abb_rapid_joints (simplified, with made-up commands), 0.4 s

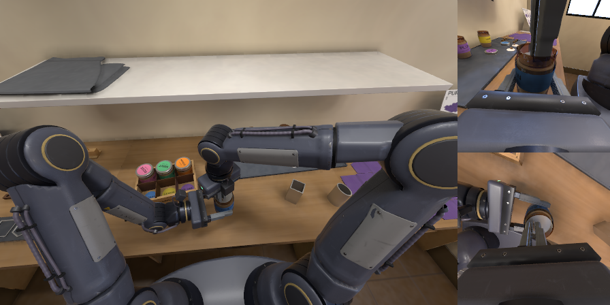R joints -19 19 30 109 -23 72 30, 311 -21 163, -1 0 -100, 50 -86 -1, 7. L joints -10 37 -9 140 100 67 1, 318 -35 103, 15 -98 -14, -99 -15 0, 65. Torso joints 421. Base. Head -8 46. Camera 52 -10 635, 68 -9 -73, -13 -99 0
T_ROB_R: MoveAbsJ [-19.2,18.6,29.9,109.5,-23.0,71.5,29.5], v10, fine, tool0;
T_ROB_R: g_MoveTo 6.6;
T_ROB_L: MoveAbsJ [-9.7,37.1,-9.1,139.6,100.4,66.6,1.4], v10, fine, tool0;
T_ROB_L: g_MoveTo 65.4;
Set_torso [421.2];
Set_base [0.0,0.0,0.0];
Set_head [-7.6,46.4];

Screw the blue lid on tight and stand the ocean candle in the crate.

T_ROB_R: MoveAbsJ [-18.1,16.1,30.0,106.5,-21.9,75.8,26.0], v80, fine, tool0;
T_ROB_R: g_MoveTo 8.3;
T_ROB_L: MoveAbsJ [-9.7,37.1,-9.1,139.7,100.4,66.7,1.5], v10, fine, tool0;
T_ROB_L: g_MoveTo 55.7;
Set_base [-0.2,-0.1,0.0];
Set_head [-7.5,46.4];
